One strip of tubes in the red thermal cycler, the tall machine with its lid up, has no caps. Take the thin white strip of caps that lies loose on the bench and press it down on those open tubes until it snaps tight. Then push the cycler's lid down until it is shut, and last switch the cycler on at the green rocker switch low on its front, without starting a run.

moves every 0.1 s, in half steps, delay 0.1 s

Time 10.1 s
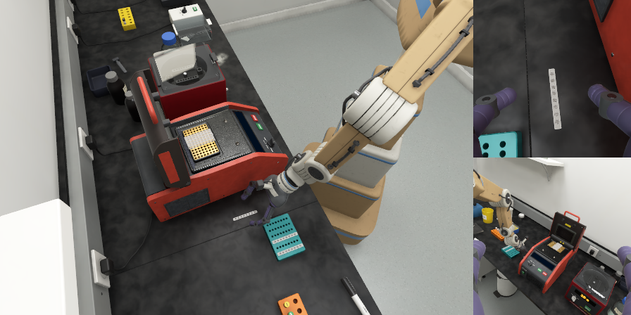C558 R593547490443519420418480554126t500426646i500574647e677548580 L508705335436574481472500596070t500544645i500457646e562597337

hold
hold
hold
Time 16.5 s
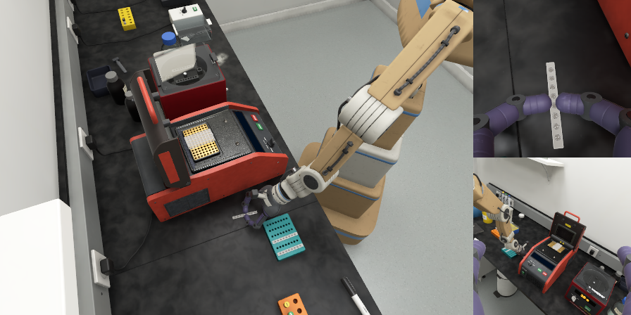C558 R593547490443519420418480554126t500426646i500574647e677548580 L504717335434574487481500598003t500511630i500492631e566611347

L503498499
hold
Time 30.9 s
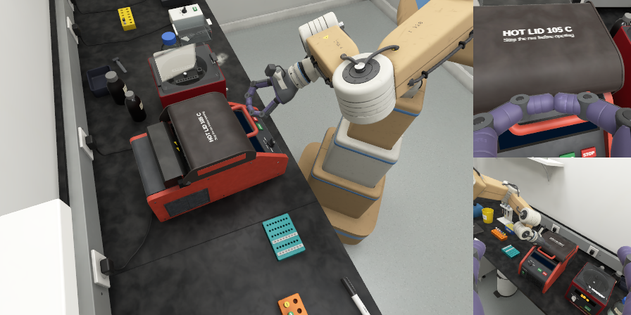C558 R593547491443519420418480554126t500426646i500574647e677548580 L507649385422562491478487597000t500508630i500495630e558592339

L553518497503500502500e545538477
L557522505t500499499e522516489
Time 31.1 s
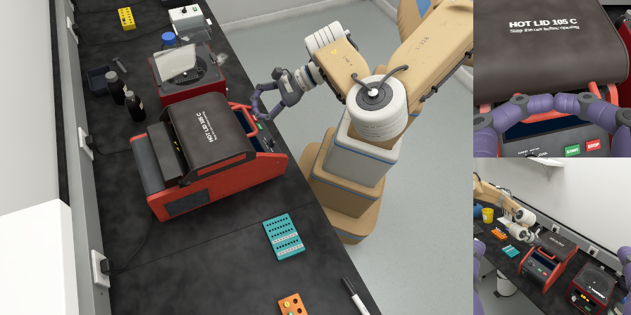C558 R593547490443519420418480554126t500426646i500574647e677548580 L512651384422561491478486597000t500508630i500495630e563597336

L569536509502498501500e513516499
L582554508500494500500e517534511
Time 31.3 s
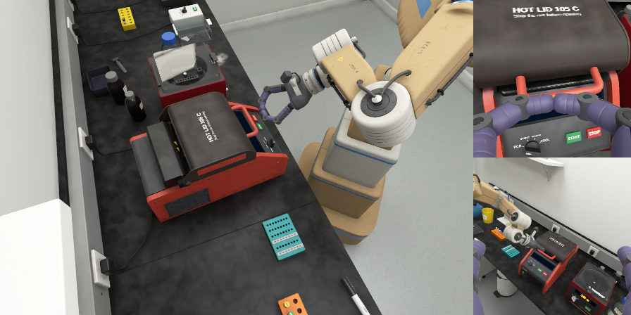C558 R593547490443519420418480554126t500426646i500574647e677548580 L519655385421561491478485596000t500508630i500495630e565598336

L584566504498492496500
L583574503495490494500i500502499
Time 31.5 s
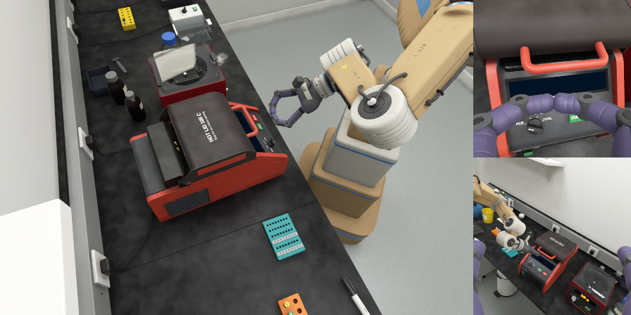C558 R593547490443519420418481554126t500426646i500574647e677548580 L527662386422562489475486596000t500508630i500495630e567603337

L573580504493488493500
L565586503493488493500
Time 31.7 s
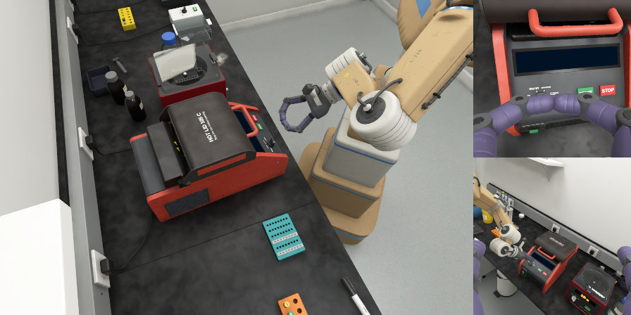C558 R593547490443519420418480554126t500426646i500574647e677548580 L535670386424563484471489595000t500508630i500495630e570610341

L554592503492490494500
L543598500490490493500
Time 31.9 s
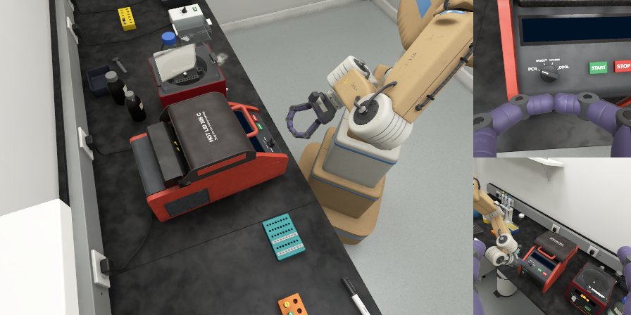C558 R593547490443519420418480554126t500426646i500574647e677548580 L541680386426564479467492594000t500508630i500495630e571615347

L527604499489490495500e481530584
L508600496491490496500
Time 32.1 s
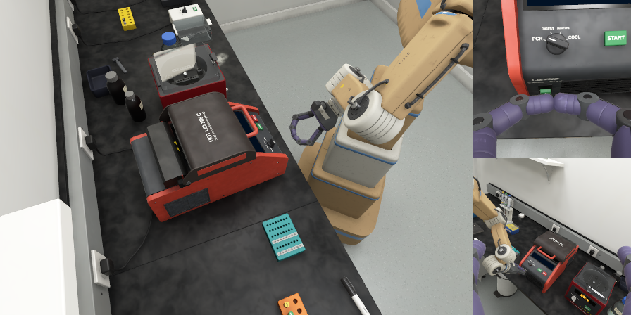C558 R593547491443519420418480554126t500426646i500574647e677548580 L544691386428565474463497593000t500508630i500495630e570619356

L481576489490492500500
L468550483492492502500
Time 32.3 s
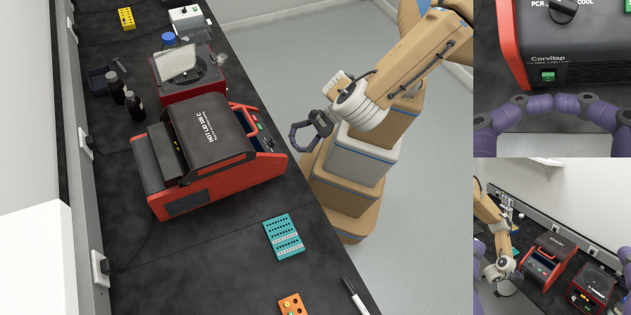C558 R593547491443519420418480554126t500426646i500574647e677548580 L543698386429564471461499592000t500508630i500495630e568620361

L474524485
L490508490500498500500
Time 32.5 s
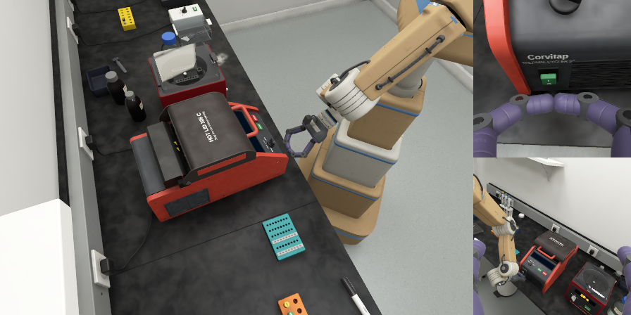C558 R593547491443519420418481554126t500426646i500574647e677548580 L539703384429562467459501591000t500508630i500495630e564619370

hold
hold
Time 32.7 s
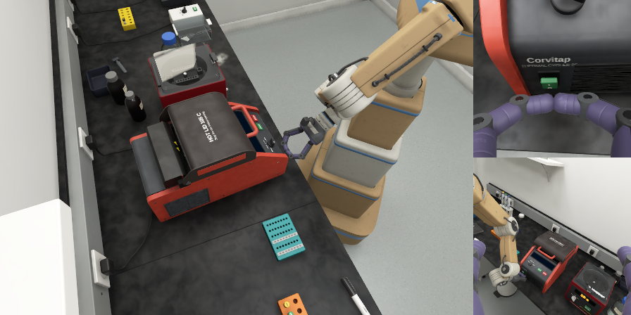C558 R593547491443519420418480554126t500426646i500574647e677548580 L539703384429562467459501591000t500508630i500495630e563619371

hold
hold
hold
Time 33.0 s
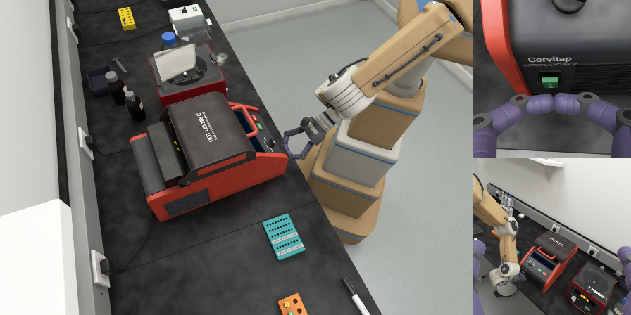C558 R593547491443519420418480554126t500426646i500574647e677548580 L539703384429562467459501591000t500508630i500495630e563619370

L499498497
hold
hold
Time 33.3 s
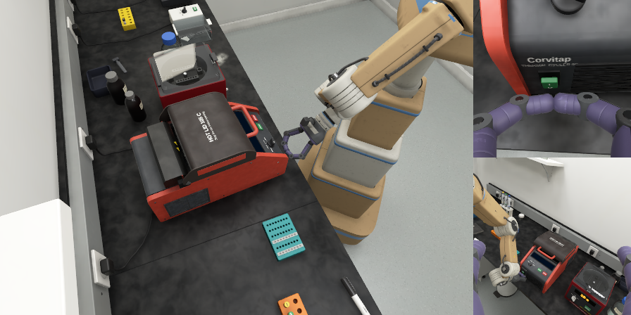C558 R593547491443519420418480554126t500426646i500574647e677548580 L539703384429562467459501591000t500508630i500495630e563619371

hold
L495498494
L488498489
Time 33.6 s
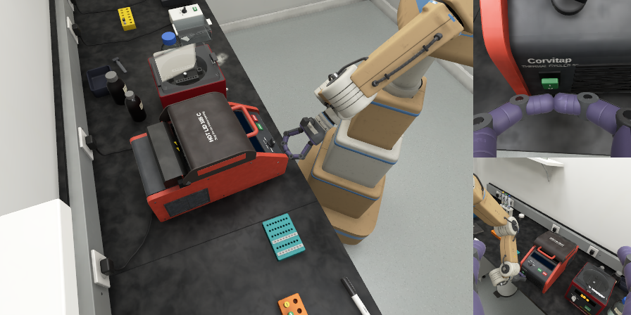C558 R593547491443519420418480554126t500426646i500574647e677548580 L539703384429562467459501591000t500508630i500495630e563619371

L486496488
L488496492
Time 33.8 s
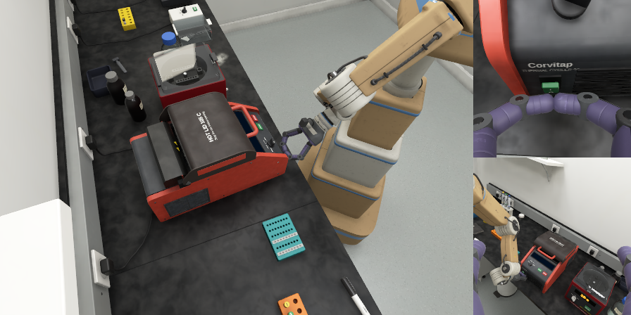C558 R593547491443519420418480554126t500426646i500574647e677548580 L537703383429562467459501591000t500508630i500495630e562618371

L488498492
L485498490
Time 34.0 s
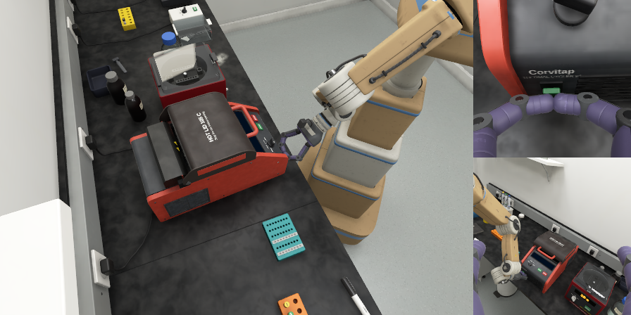C558 R593547491443519420418480554126t500426646i500574647e677548580 L536703382429562467459501591000t500508629i500495630e560617371

L488498492t500498499i500504498
Lt500497499i500505498
